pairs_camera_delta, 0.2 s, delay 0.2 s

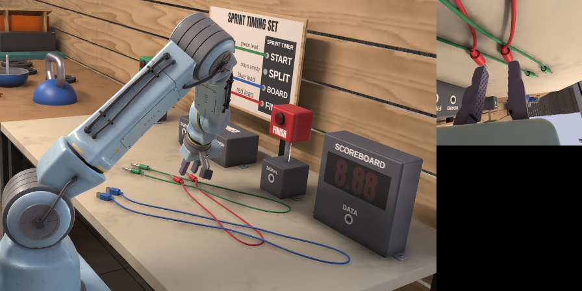R -87 64 1437, -35 71 61, -79 12 -59, 26. Base. Camera 552, 8 -95 -30

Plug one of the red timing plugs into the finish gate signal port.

position x=-8 y=+1 z=+10 rotation rx=+0.1 ry=-0.6 rz=-0.2
